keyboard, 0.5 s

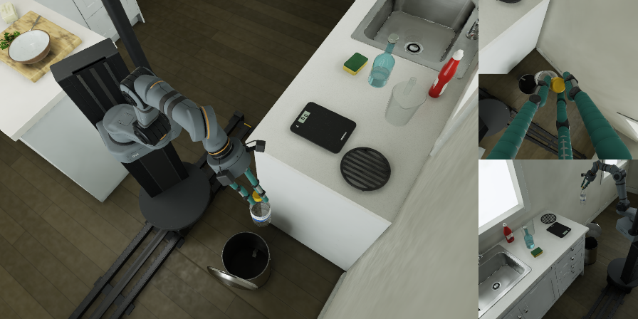R -36 925 374, 40 87 -28, 71 -49 -50, 32. Base. Camera 2110, -9 88 47, 100 10 0

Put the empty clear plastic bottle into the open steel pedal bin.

> f43 x32
